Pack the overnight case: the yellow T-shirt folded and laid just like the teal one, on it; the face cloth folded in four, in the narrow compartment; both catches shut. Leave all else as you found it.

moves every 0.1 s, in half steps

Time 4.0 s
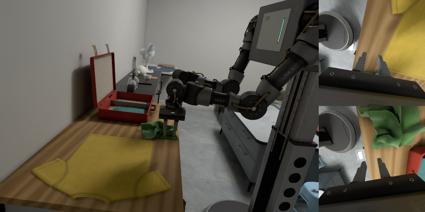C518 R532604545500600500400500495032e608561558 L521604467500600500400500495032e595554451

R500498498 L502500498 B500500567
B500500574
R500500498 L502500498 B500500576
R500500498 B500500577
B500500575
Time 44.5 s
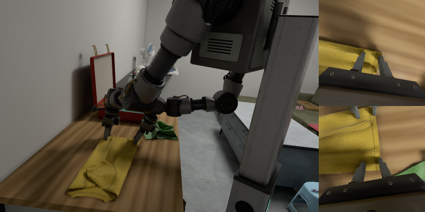C518 R481627493456590500498500600037e581564490 L445627496484599501506500600038e486551429

R498506496 L498506494
R500508496500500498490 L498508492498500500490
R500508494 L498508492498500500490
R500508494498500498497 L498506492500500500496
R500508494 L498508492
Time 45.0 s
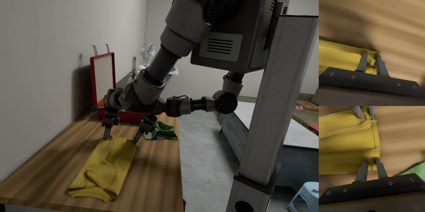C518 R480627492456590500499500600025e581563489 L444627495484599502506499600024e486552428

R500508494498500500495 L498508492498500498496
R500508492 L498508490
R502508494500498498496 L498508492498500500496
R502508492 L500508492
R500508494500500498496 L500508490500500500495
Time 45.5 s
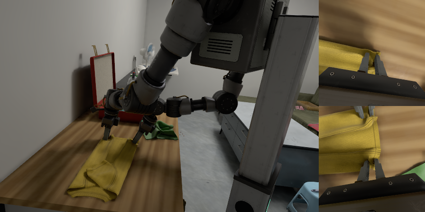C518 R480627491456590500498499600013e581563489 L444627494484599501506500600013e487552427

R500508492 L498508490
R502508494498500498496 L498508490498500500497
R502508494 L498508490
R500508494498500500495 L498508492498500500495
L498508492500500500495
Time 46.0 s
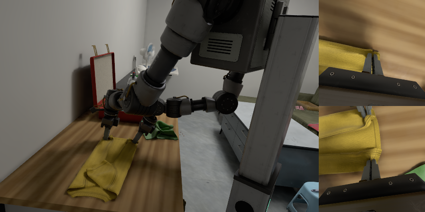C518 R480627489455589499498500600002e581563488 L444627492484599501506500600004e487553425

R502510498500500498500
hold
R502508498 L500510496498500498500
L500508496498500498490
hold
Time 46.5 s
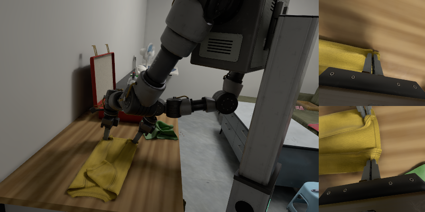C518 R480627489456590500498500600002e581563488 L444627492484599501506500600004e487553425

R502510500
hold
L498510498
hold
L500508496
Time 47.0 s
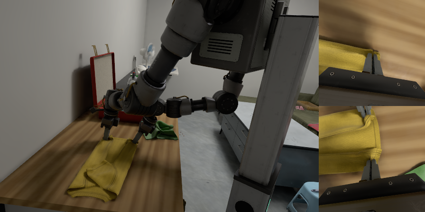C518 R480627489455590500498500600002e581563489 L444627492484599501506500600004e487553425

hold
hold
hold
hold
hold
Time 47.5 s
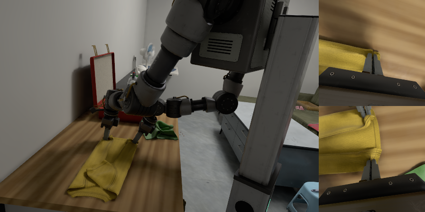C518 R480627489455590500498500600002e581563488 L444627492484599501506500600004e487553425

hold
hold
L498510498
hold
hold
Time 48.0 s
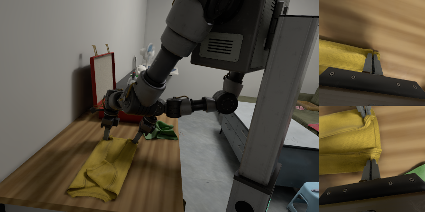C518 R480627489455590500498500600002e581563489 L444627492484599501506500600004e487553425

L498508498
hold
hold
hold
hold
